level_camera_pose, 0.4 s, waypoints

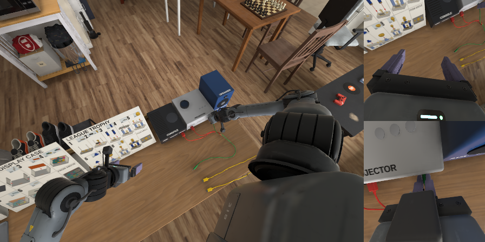R 209 934 478, -20 91 36, 87 -1 49, 9. L -229 644 106, 11 90 41, 99 -7 -12, 94. Base. Camera 981, 0 90 44, 100 0 0
R552734369480591536587499549009 L443661276511590541599493488094 B500500500

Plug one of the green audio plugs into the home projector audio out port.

R552733370480591537587500549026 L443661277
